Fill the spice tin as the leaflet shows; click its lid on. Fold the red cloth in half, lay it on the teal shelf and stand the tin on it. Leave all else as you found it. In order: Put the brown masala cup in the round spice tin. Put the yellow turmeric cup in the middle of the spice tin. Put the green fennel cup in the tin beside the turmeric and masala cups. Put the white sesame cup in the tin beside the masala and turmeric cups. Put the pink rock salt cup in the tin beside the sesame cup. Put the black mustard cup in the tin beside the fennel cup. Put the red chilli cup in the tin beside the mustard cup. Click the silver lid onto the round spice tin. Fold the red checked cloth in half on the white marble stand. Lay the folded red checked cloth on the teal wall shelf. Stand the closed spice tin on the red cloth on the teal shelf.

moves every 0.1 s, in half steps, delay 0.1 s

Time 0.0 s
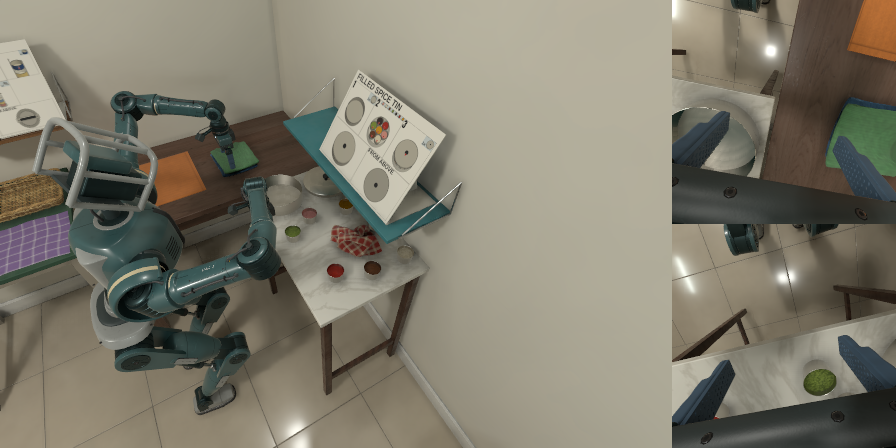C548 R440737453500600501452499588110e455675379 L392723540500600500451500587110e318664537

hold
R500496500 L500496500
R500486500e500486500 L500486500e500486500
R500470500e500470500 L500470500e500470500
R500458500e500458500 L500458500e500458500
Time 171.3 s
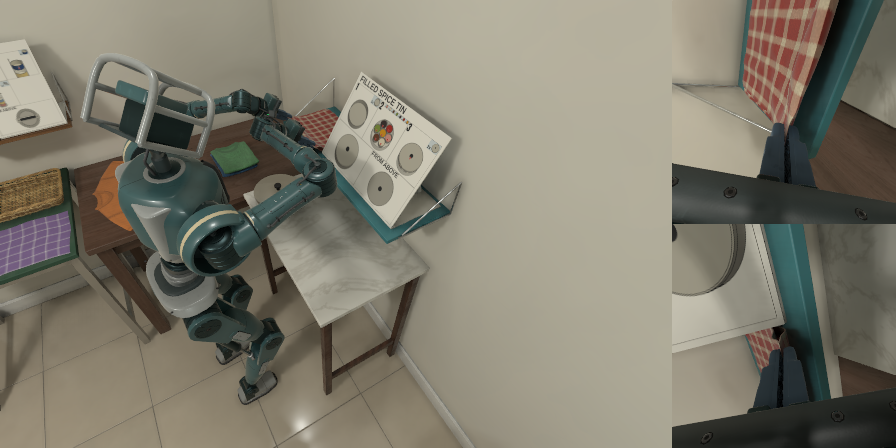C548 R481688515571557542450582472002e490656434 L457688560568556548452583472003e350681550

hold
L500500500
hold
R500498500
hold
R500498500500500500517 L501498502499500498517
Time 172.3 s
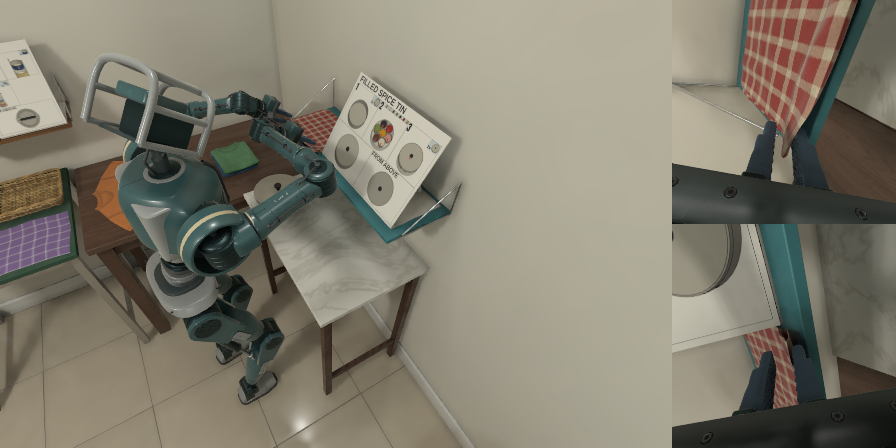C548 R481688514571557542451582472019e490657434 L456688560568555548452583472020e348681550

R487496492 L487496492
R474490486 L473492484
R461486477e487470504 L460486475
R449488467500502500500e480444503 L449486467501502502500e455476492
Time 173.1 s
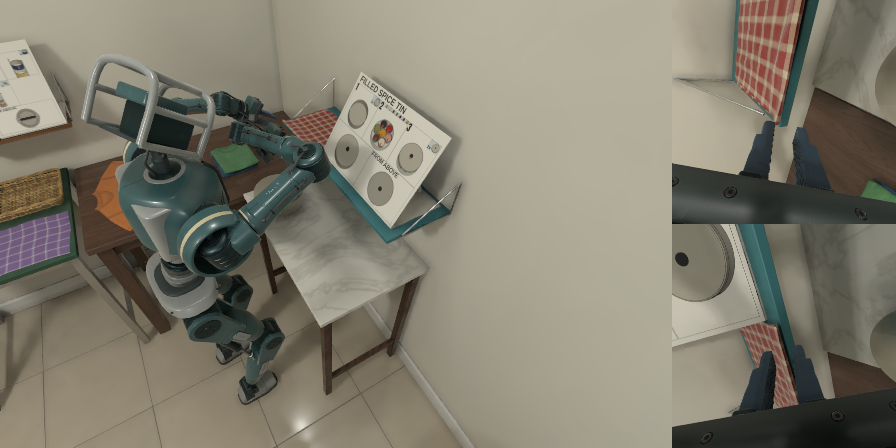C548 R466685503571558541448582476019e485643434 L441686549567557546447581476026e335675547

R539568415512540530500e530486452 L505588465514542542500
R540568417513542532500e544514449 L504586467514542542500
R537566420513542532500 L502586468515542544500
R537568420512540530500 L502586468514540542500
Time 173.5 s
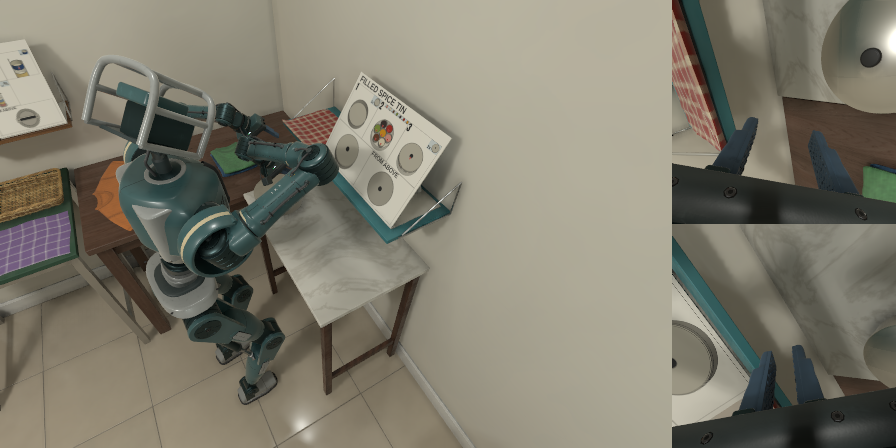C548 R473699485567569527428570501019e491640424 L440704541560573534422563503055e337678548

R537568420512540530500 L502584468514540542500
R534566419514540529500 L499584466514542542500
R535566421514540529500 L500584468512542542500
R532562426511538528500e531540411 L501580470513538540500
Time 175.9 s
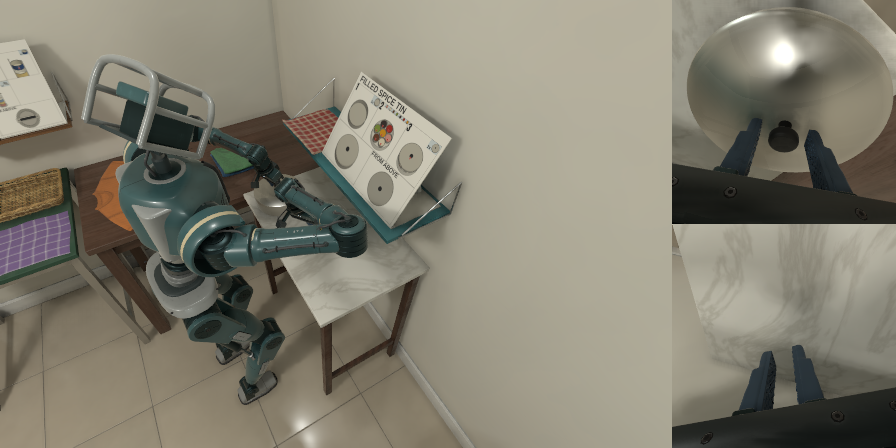C548 R488728450541591509424529558019e509661387 L442750529522594526423500564047e362693548

L500500500500500500460
hold
hold
L500496500
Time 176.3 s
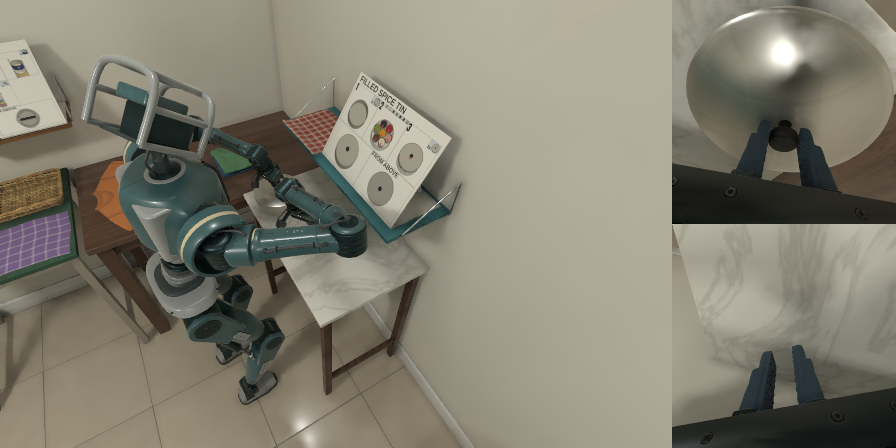C548 R488728450541591509424529558019e509661387 L442750529522594526423500564029e362693548

L500490500
L500480500
L502466499
L501448496
L497428491
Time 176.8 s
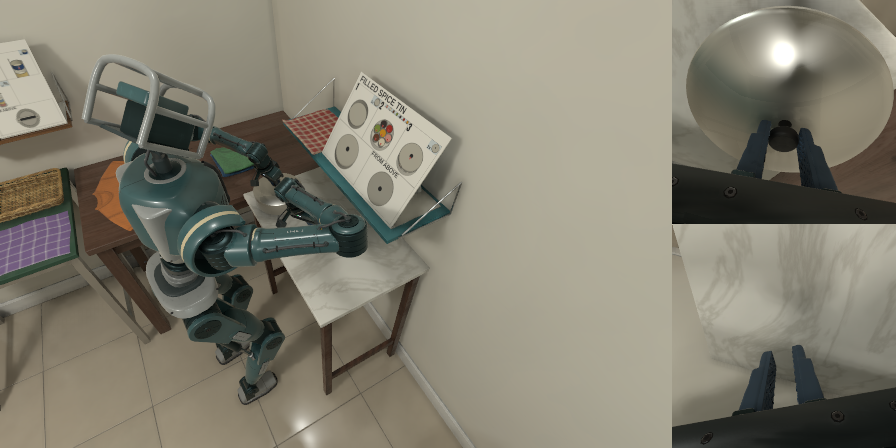C548 R488728451541591509424529558019e509661387 L442747529521594526423500564029e362692548

L494410487
L492400484499500498500e504458511
L490396482e508456510
L490396482e511460509
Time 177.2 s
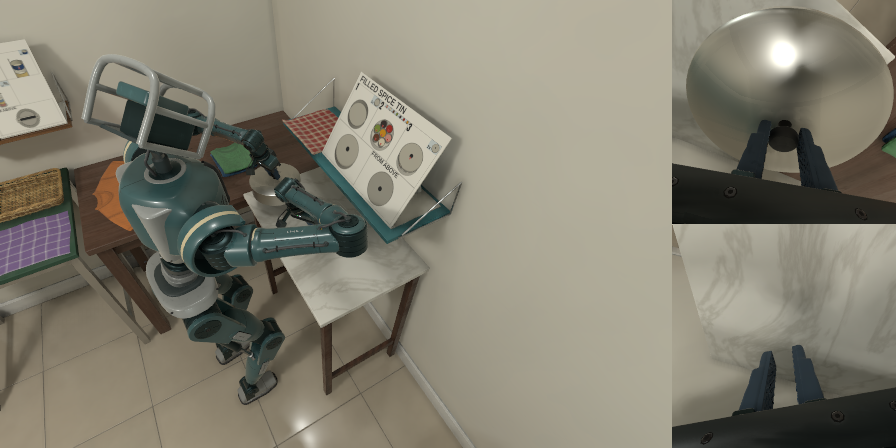C548 R488728451541591509424529558019e509661387 L440730526521594526423500564029e363686550

L492400484e515462508
L496398487e522456503
L501400489e518434504
Re500498500 L503402491e509418503
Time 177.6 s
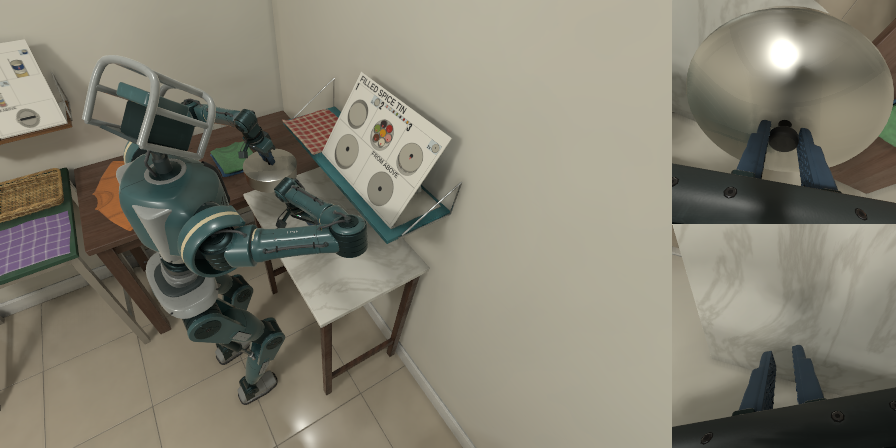C548 R488728451541591509424529558019e509661387 L438709523521594526423500564029e366677551

L504404492499500498500e506410498
L504404494e503418495
L504402494e501416489
L504404494e499420485
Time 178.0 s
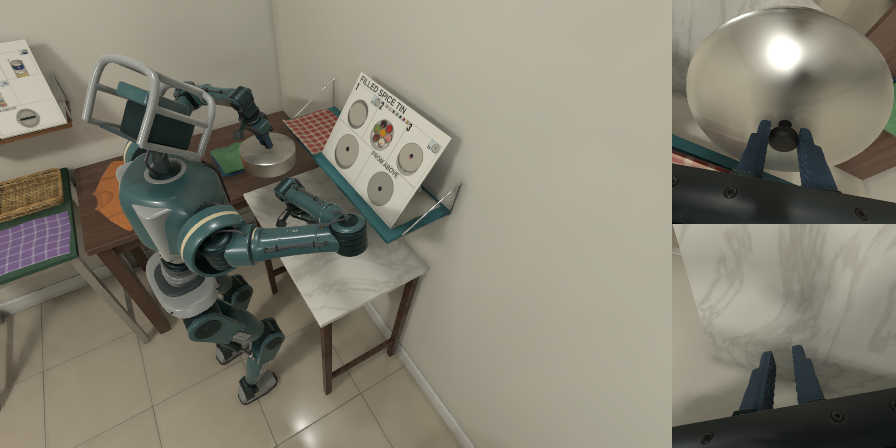C548 R488728451541591509424529558019e509661387 L438690522521594526423500563029e368660551

L512404498501500497500e500422481
L520410504e505428477
L540428518e516442478
L559452531e532466483
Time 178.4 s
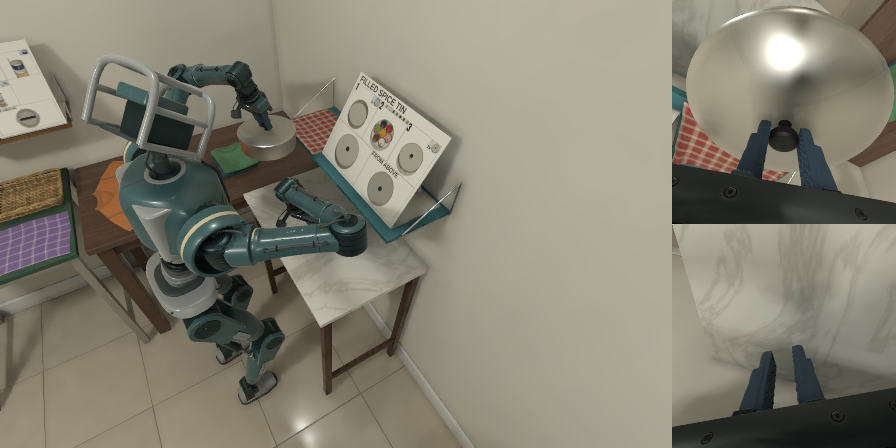C548 R488728450541591509424529558019e509661387 L441671522521594526423500563029e369643547

L573474541e544486487
L577492546e549498490
L577502546e551504489
L579502545e550502485
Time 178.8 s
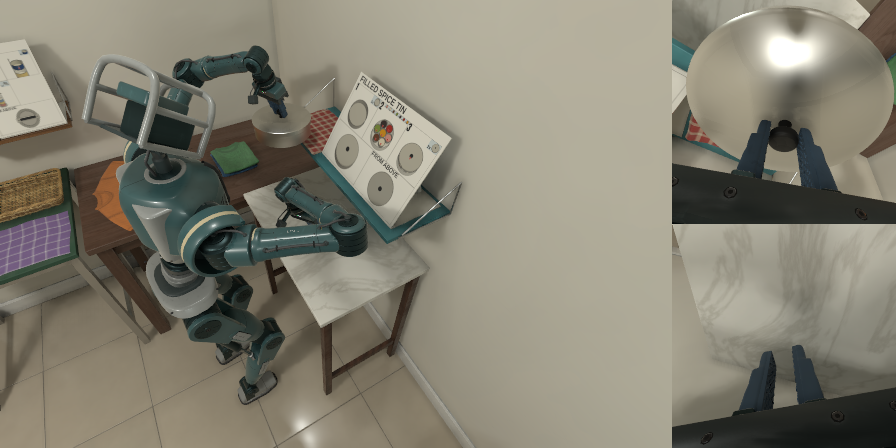C548 R488728451541591509424529558019e509661387 L455665530521594526423500563029e378639544

L579502545e555502482
L577500546e556500477
L574502545
L572502543
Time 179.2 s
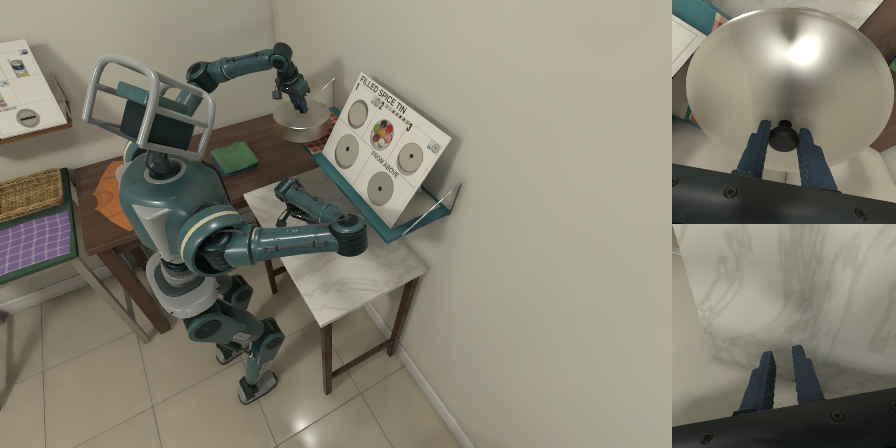C548 R488728451541591509424529558019e509661387 L472666540521594525423500563029e391639540

L562506534
L547510526
L529510518
L516510509
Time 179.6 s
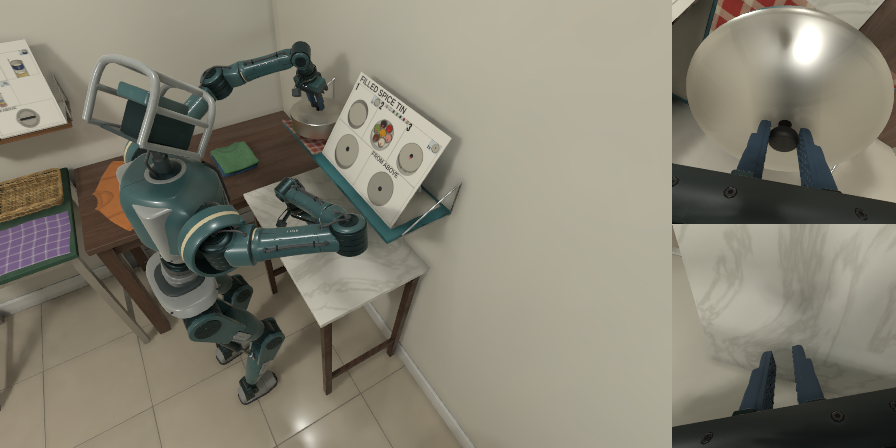C548 R488728451541591509424529558019e509661387 L486668548521594525423500563029e403641534

L507504502
hold
L499494498
L499494498502500499500
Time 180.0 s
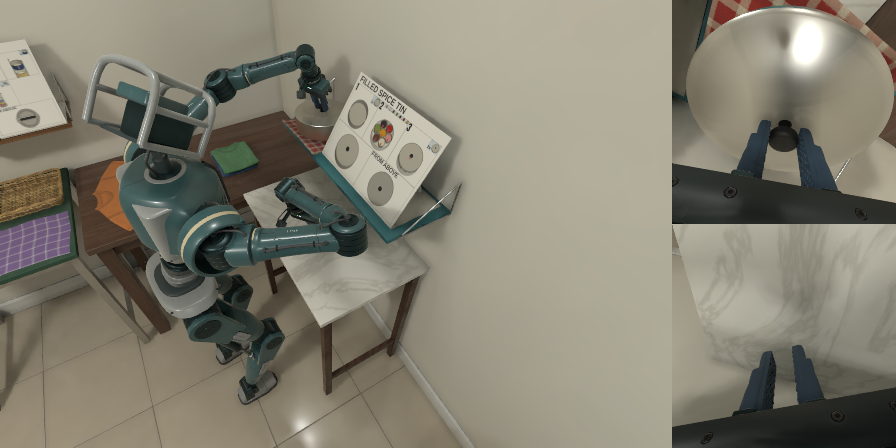C548 R488728451541591509424529558019e509661387 L488671549521594526423500563029e405643533

hold
hold
L497498492501500497500
L496506489
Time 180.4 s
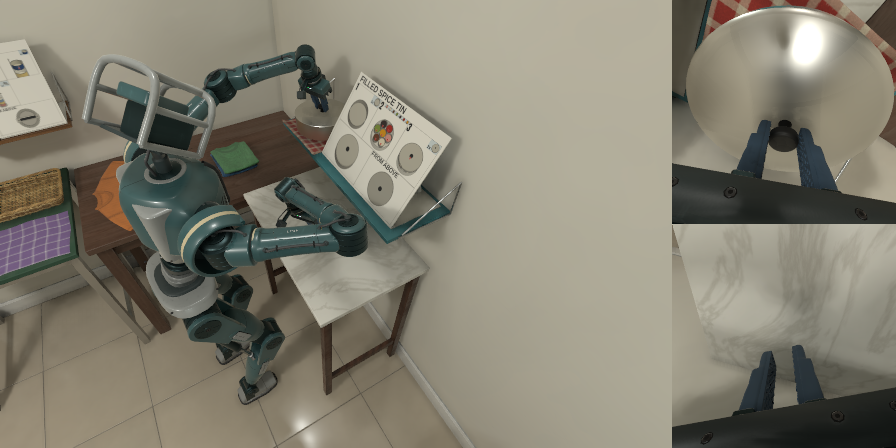C548 R488728451541591509424529558019e509661387 L489671549521594526423500563029e405643533

L497510491
L498512494
L499512496
L497510499
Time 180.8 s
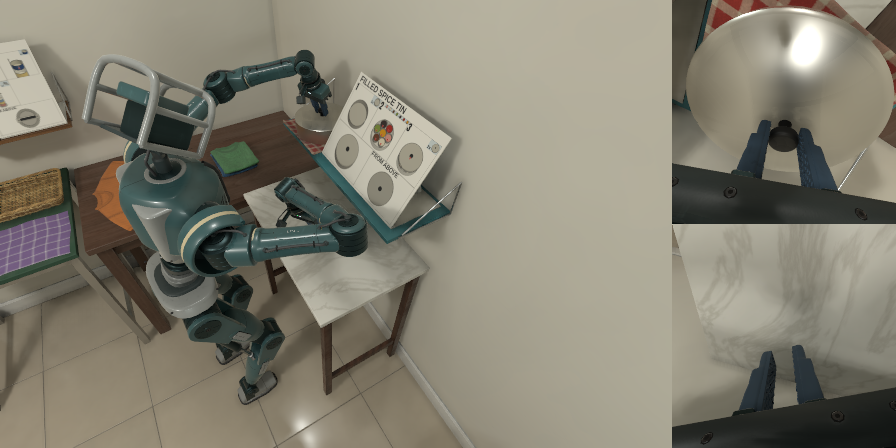C548 R488728451541591509424529558019e509661387 L488674548522594527423500563029e404644535

L497514499
L498518501
hold
hold
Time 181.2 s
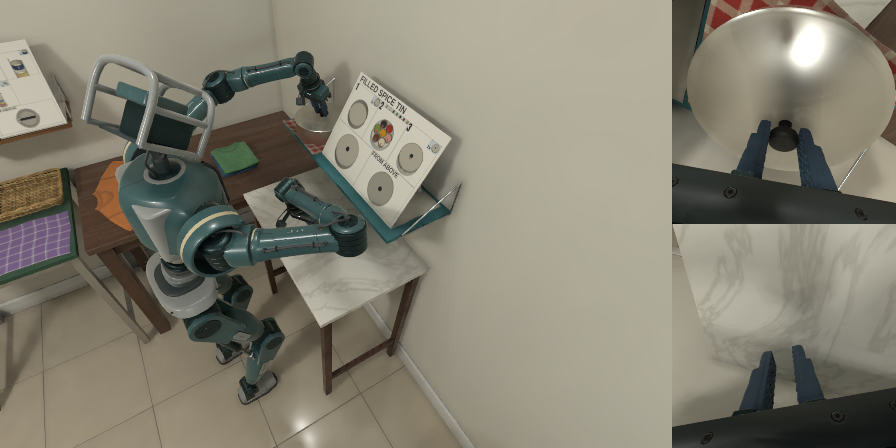C548 R488728450541591509424529558019e509661387 L488674548523593528423500563029e403645535

L498522501497500503526
L498518501
L501504502
L499502503
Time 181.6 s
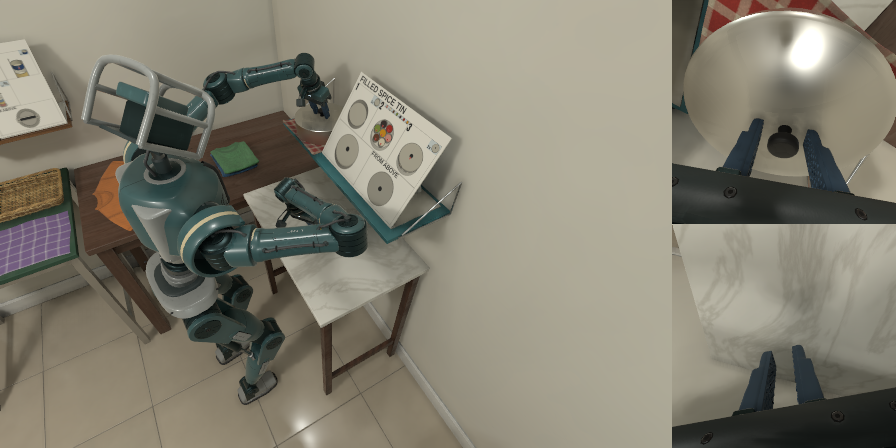C548 R488728450541591509424529558019e509661387 L488676547522594527423500563048e403645535

hold
L500500500
L499490496e497488497
L496474495
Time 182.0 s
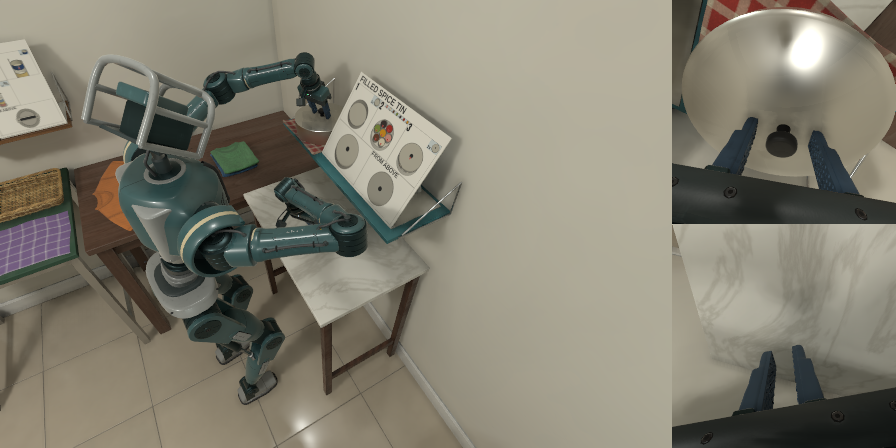C548 R488728450541591509424529558019e509661387 L488676548522594527423500563055e403645535

L490454491
L482446483
L456458470
L431474458
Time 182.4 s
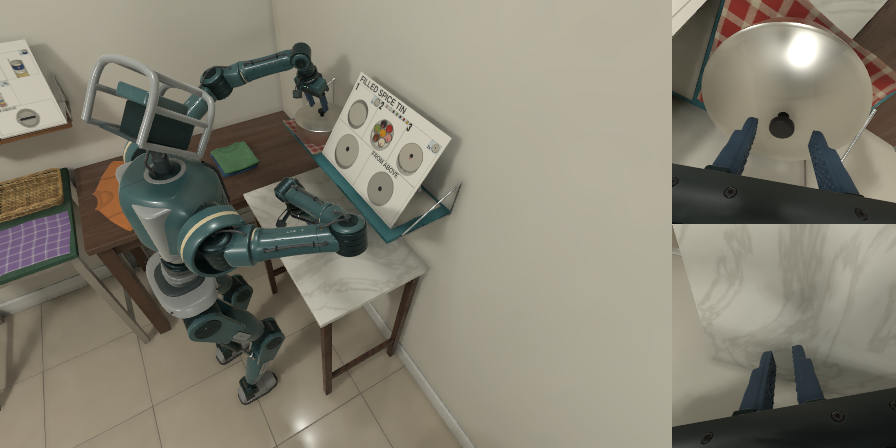C548 R488728450541591509424529558019e509661387 L485666545522594527423500563055e402641534

L414486451e427488533
L406492447e424490530
L404494446e427496527
L406494445e433498520
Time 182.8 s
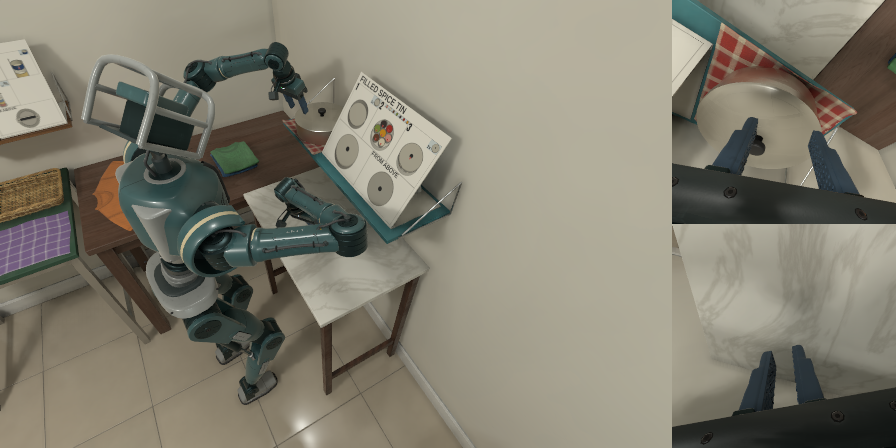C548 R488728450541591509424529558019e509661387 L466664534522594527423500563055e388638541

L411496450e440498516
L423498454e451498510
L445498468
L466498480
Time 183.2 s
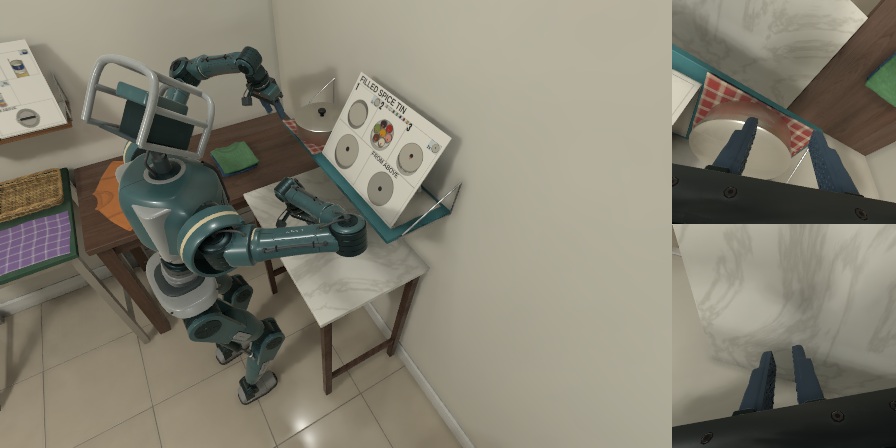C548 R488728450541591509424529558019e509661387 L448663524523593527423500563055e375638544

L484500491
hold
hold
hold
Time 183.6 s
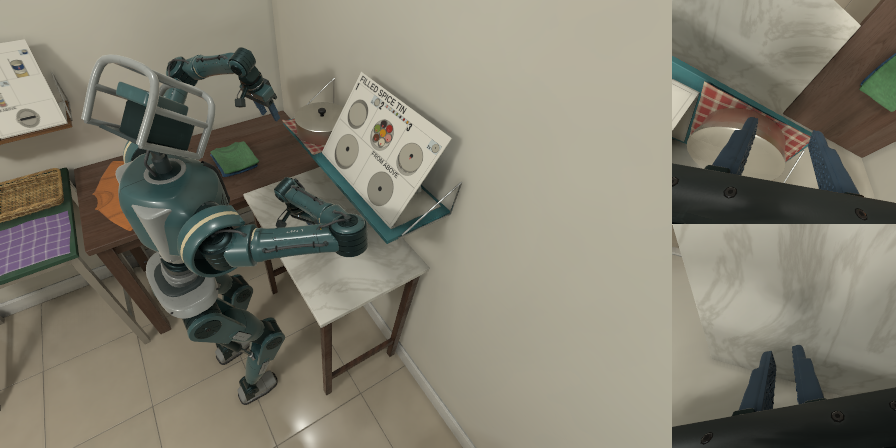C548 R488728450541591509424529558019e509661387 L445663522522594527423500563055e372638545

L500500500
hold
hold
hold
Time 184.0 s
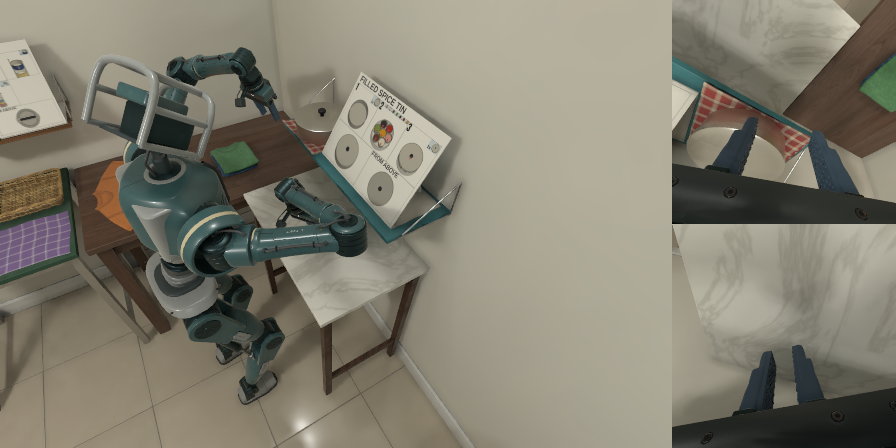C548 R488728450541591509424529558019e509661387 L445663522522594527423500563055e372638545

hold
hold
hold
hold
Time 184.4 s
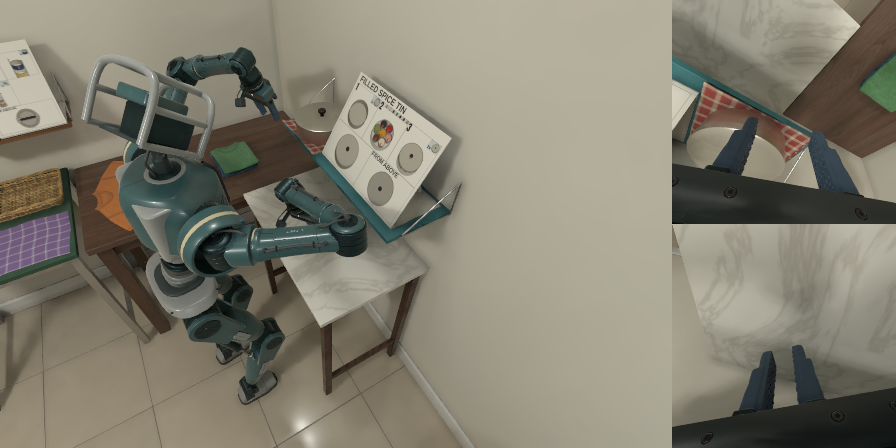C548 R488728450541591509424529558019e509661387 L445663522522594527423500563055e372638545

done
